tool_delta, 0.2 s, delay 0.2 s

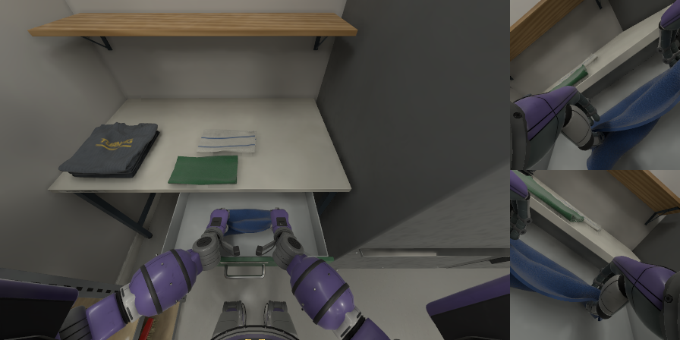R 79 683 268, 0 97 26, 0 -26 97, 19, tips 15 31 124, 21 65 124, 4 65 125, -13 63 121. L -120 684 268, 0 97 26, -1 26 -97, 21, tips 15 -29 124, 21 -65 125, 4 -65 125, -12 -64 121. Base. Head 0 52. Camera 1428, 0 78 62, 100 0 0

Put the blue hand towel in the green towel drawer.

R500496499503500500517t500490500i500509500m500507500r500510500 L499504499497500500514t500508500i500492500m500492500r500491500 B500500500
